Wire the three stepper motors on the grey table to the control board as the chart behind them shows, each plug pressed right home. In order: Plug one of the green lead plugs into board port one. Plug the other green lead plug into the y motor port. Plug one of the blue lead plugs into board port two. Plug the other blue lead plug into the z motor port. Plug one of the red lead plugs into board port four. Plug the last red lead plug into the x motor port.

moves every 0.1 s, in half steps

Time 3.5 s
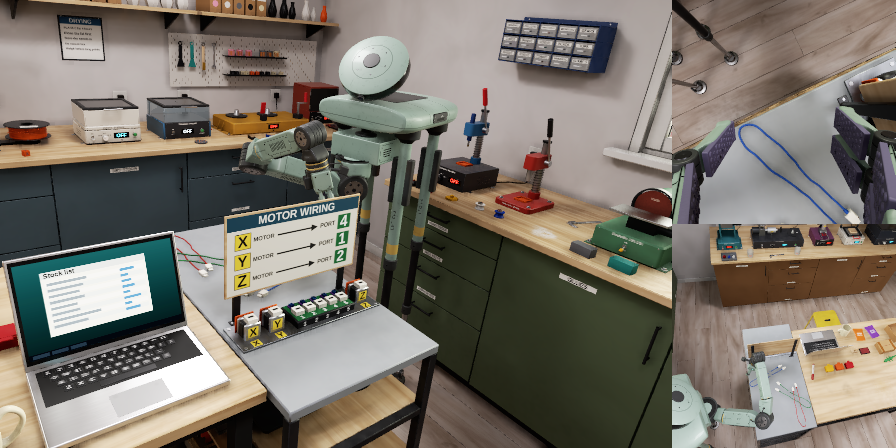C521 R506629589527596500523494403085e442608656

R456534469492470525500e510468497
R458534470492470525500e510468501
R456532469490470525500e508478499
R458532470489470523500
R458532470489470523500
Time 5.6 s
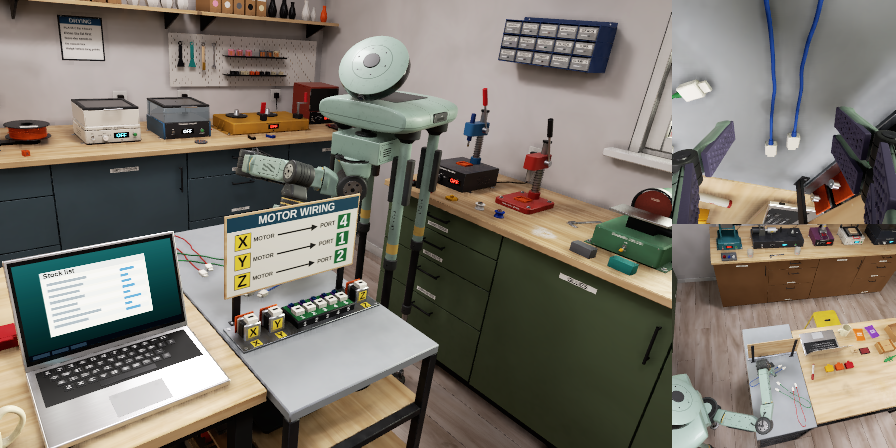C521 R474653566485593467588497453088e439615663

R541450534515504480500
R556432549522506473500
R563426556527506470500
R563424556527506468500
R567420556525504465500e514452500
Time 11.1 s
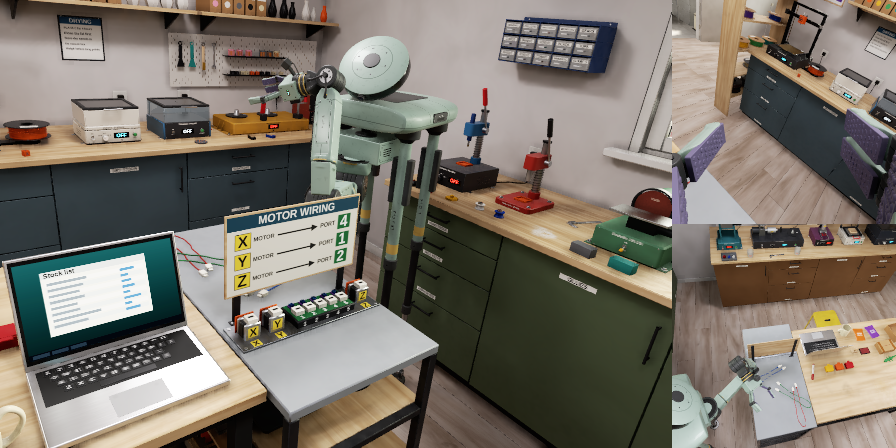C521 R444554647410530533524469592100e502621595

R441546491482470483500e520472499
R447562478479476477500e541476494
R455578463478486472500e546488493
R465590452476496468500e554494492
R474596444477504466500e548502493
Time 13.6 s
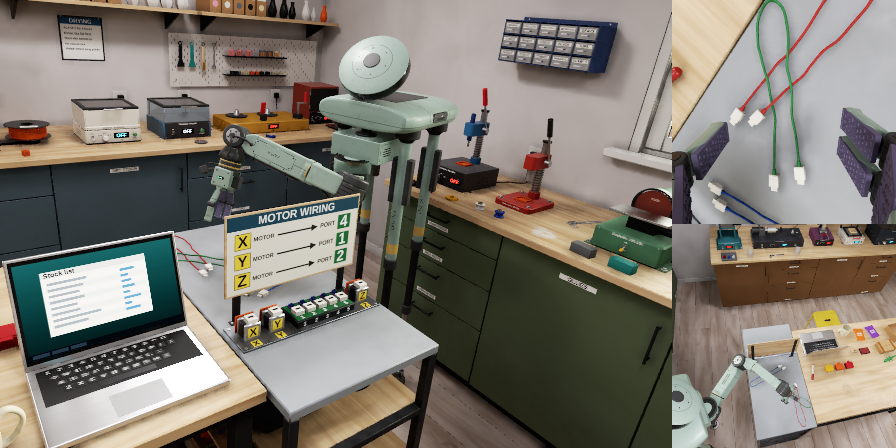C521 R424640597481595476517527595091e520608595

R549552483518486474460e510492501
R553556481518486470460e510486503
R557558480521486469460e508490503
R557560480522486471461e506490503
R553560481520488473500e504498501
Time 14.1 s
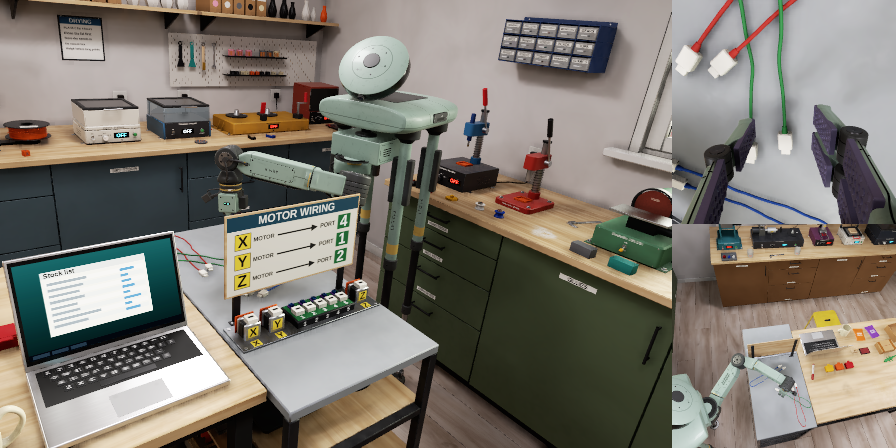C521 R438655592508599493509507599046e522606595

R544556486515490478500e501512496
R529552492510494485500e502506498
R515538496e506488503
R508528499e506490503
R504520501
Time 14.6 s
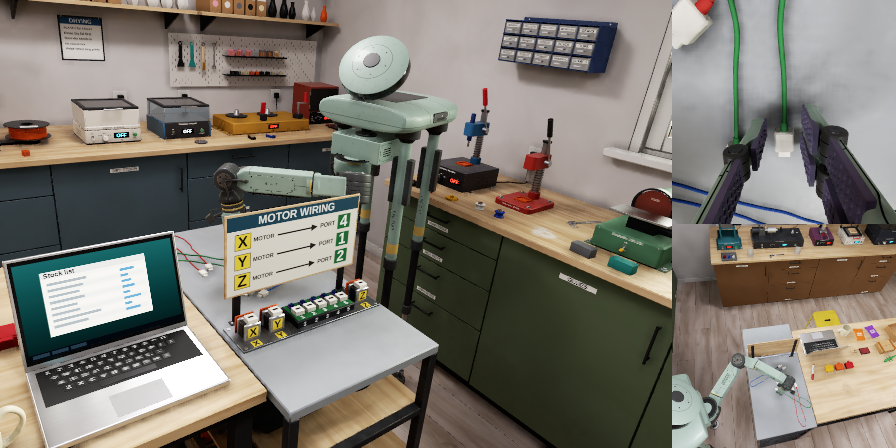C521 R444666590517598499506500600030e523606595

R500512500
R500508500
hold
hold
R500504500
R500502500500500498470
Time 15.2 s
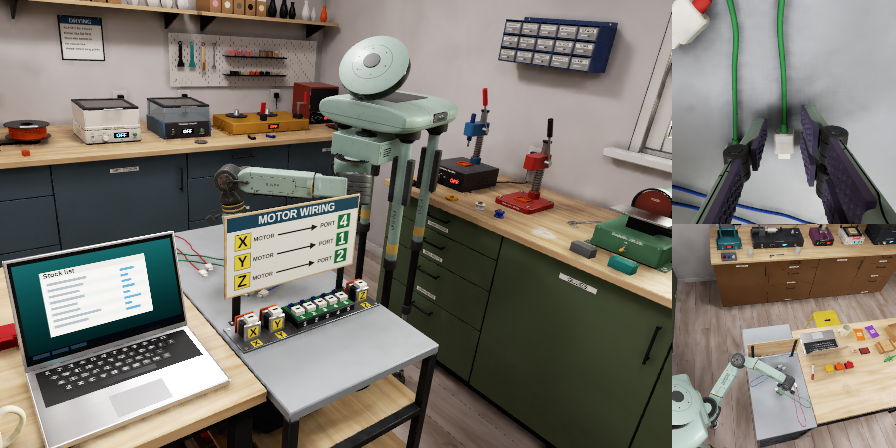C521 R444666590517599499506500600030e524607595

hold
R500502500498500500500
hold
hold
hold
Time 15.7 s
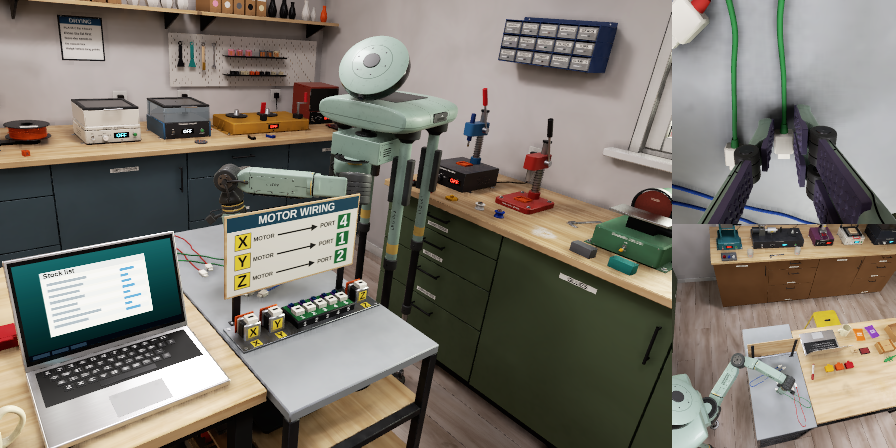C521 R444666590517599499506500600017e524606595

hold
hold
R488464500501500510500
R474428500501500520500
R464406501502500531500
R458408500503500535500
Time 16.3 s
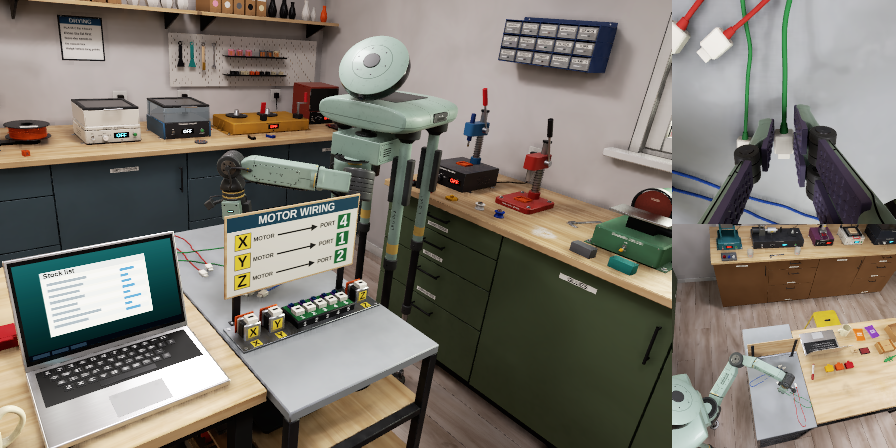C521 R439654590505600499506500600017e526603596

R456416498502502539500
R454426497502502539500
R454430497502502541500
R454432497502502539500
R456434498502504539500
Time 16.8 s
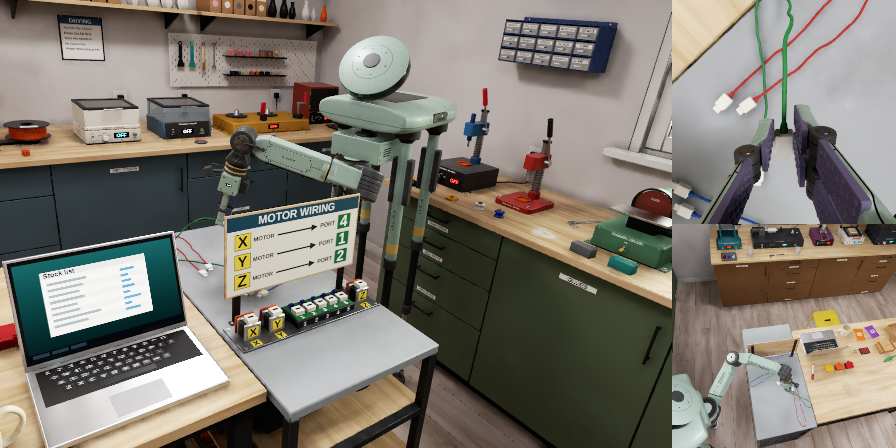C521 R427634590471596502507500600017e531603596

R456432498502504539500
R456434500502502539500
R454432499504502541500
R456430498504502541500
R462430495504502539500
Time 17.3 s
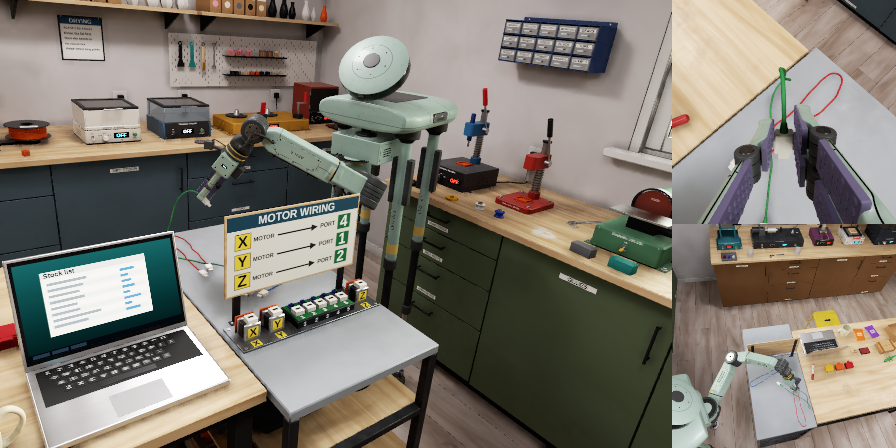C521 R416616590440580506510500600017e533608595

R487422492503502537500
R518414488503502535500
R553412483502502529500
R576420481503502523500
R584422480503502519500
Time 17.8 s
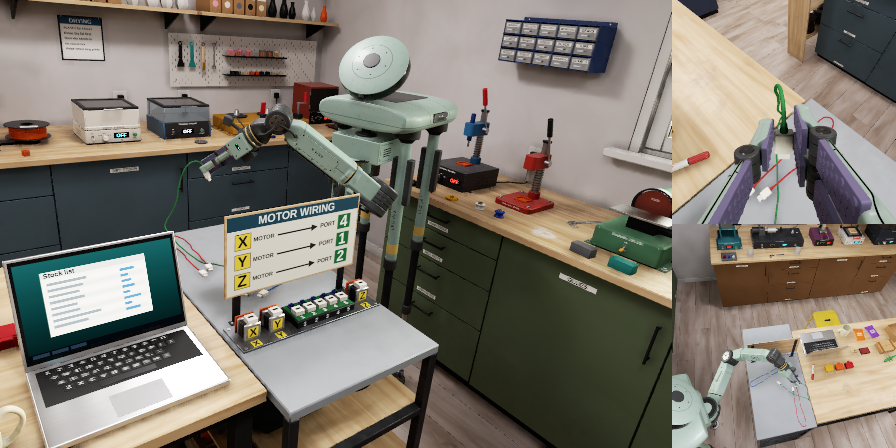C521 R423594586420560509511500599017e542612595

R586422480504502517500
R586422480502502516500
R584422480502502516500
R580422481502502514500
R573418482502504514500
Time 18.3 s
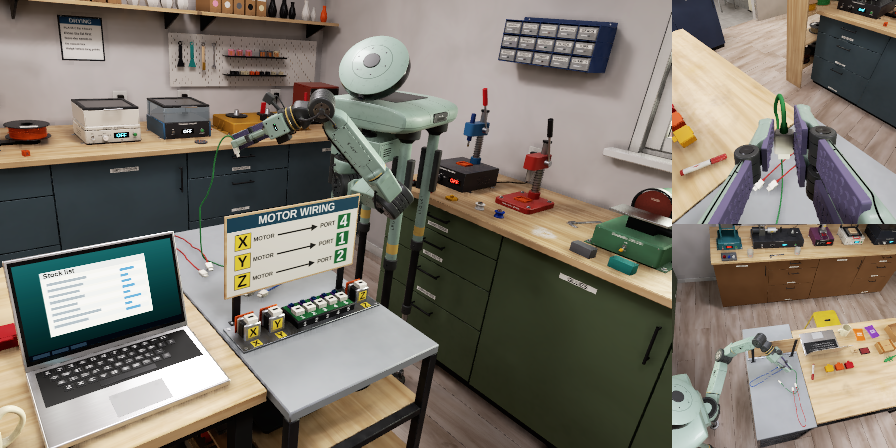C521 R445574581412547511512500599017e553613598

R565410483502502512500
R557406486502502512500
R546410491501502510500
R542412492501500510500
R536416491501500510500
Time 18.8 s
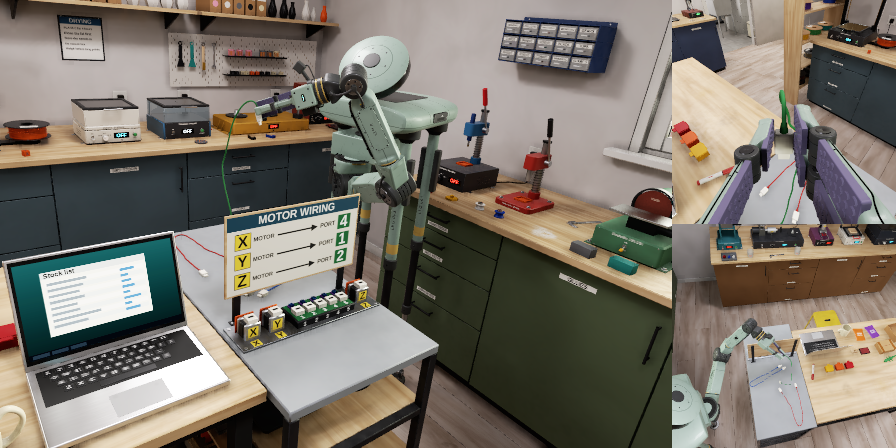C521 R459550577408537513514500599017e554603601

R529422492501500508500
R521430495501500506500
R515436496501500506500
R510442497
R506450499
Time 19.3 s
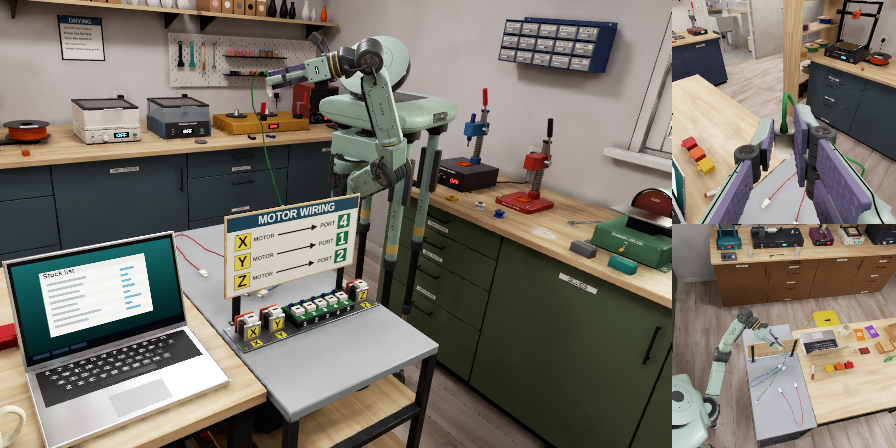C521 R465532576406532514515500599017e549590605

R502458500500500502500
R498468500
R498482498
hold
hold
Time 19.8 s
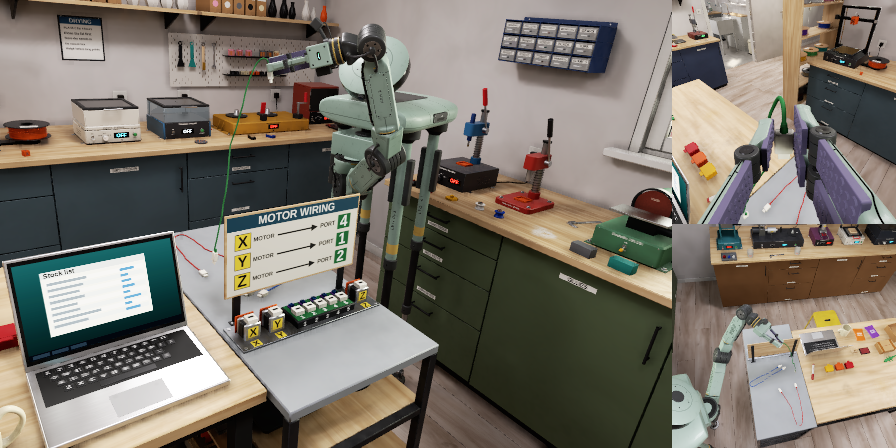C521 R465525576406531514515500599017e544584608

hold
hold
hold
hold
hold
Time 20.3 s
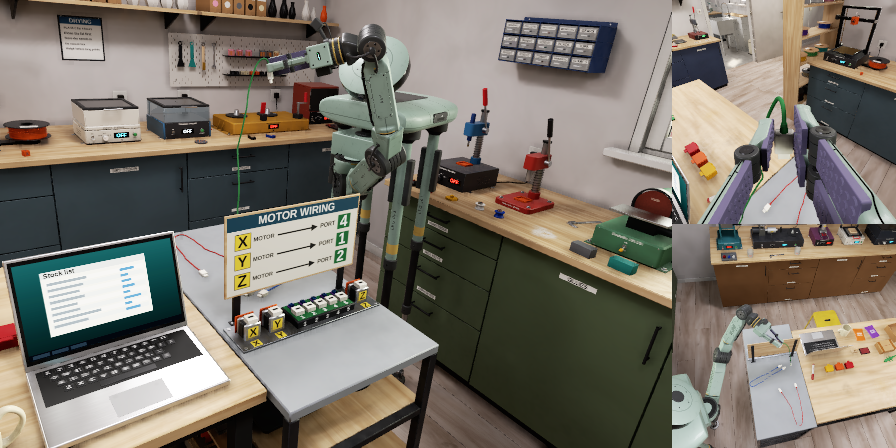C521 R465525575406531514515500599017e544584608

hold
hold
hold
hold
hold
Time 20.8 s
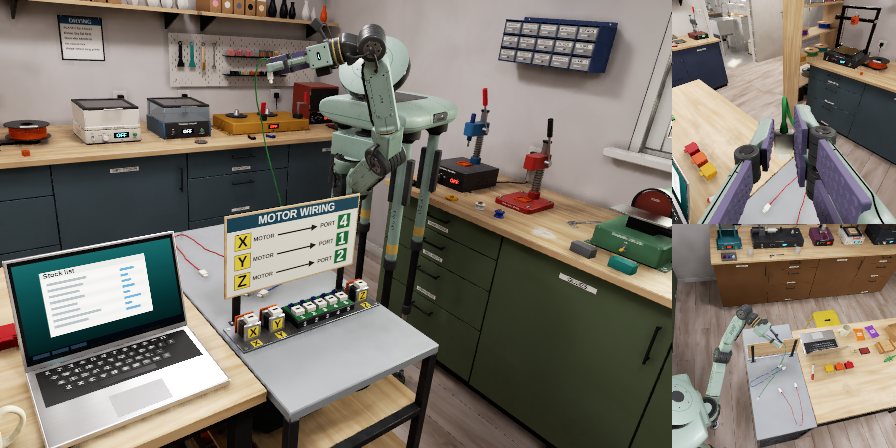C521 R465525575406531514515500599017e544584608

hold
hold
hold
hold
hold
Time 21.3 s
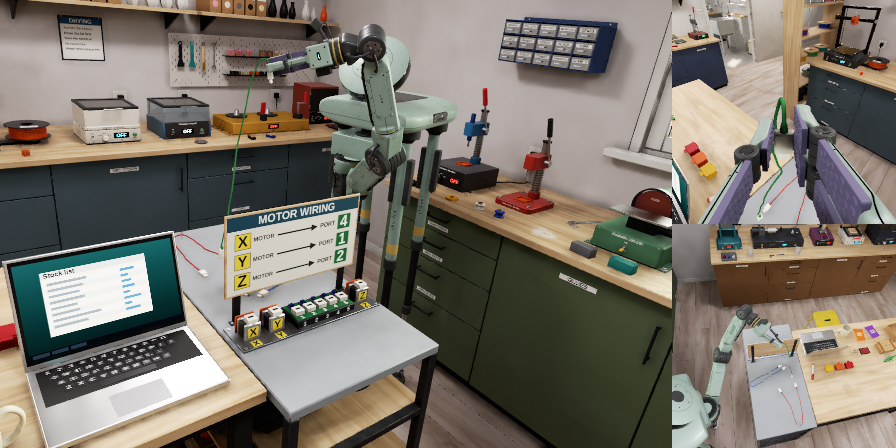C521 R465525575406531514515500599017e544584608

hold
hold
R506500515500502502500
R512502528502504502500
R517502537502506502500
